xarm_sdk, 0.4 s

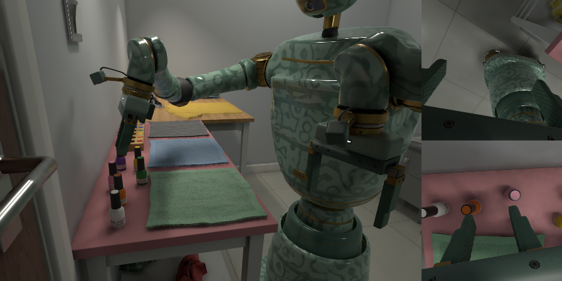R 640 -130 927, 33 -4 -94, -15 -99 -1, 43. L 380 250 908, -1 0 -100, 0 -100 0, 110. Base. Camera 764 450 1132, -50 -80 -32, -85 53 2
right.set_servo_cartesian([640.2, -130.2, 926.5, -179.6, -19.4, -8.9])
right.set_gripper_position(335)
left.set_servo_cartesian([379.9, 250.3, 908.4, -179.9, 0.5, 0.0])
left.set_gripper_position(850)
base.move(0.0, 0.0, 0.0)

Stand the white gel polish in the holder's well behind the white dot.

right.set_servo_cartesian([670.7, -41.0, 924.0, -179.3, -19.7, -7.2])
left.set_servo_cartesian([379.8, 250.2, 908.4, -179.9, 0.5, 0.0])
base.move(0.1, 0.0, 0.0)
